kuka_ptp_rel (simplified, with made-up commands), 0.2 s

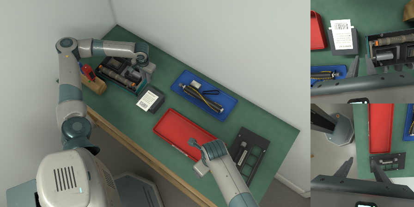R joints 113 21 -105 113 -72 76 -23, 503 -37 266, 0 0 -100, 94 33 0, 72. L joints 64 86 -74 110 85 -82 59, 447 565 114, 0 0 -100, -58 81 0, 24. Torso joints 748. Base. Camera 303 -175 1297, 10 43 -89, 93 -36 -7

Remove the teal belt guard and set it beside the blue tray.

R: PTP_REL {A1 -0.04, A2 0.00, A3 -0.01, A4 -0.09, A5 0.00, A6 0.01, A7 -0.09}
L: PTP_REL {A1 -1.11, A2 1.07, A3 -0.52, A4 -0.58, A5 -0.02, A6 1.72, A7 -1.51}
